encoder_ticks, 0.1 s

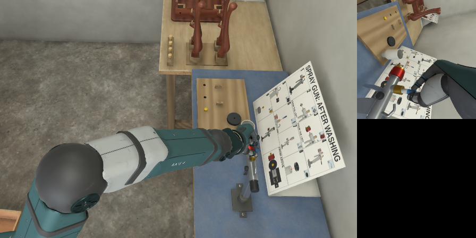R joints 47 23 107 -2 -53, 474 -472 1058, -8 -62 -78, 99 -13 1, 0, tips 15 37 124, 16 57 126, 7 45 65. Torso joints 650. Base. Camera 38 -293 1831, 55 7 -83, 16 -99 2
2584,2315,3263,2024,1445,0,15,37,124,16,57,126,7,45,65,650,0,0,2048

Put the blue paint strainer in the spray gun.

2583,2325,3273,2001,1442,0,17,44,122,17,51,124,7,45,64,650,0,0,2048
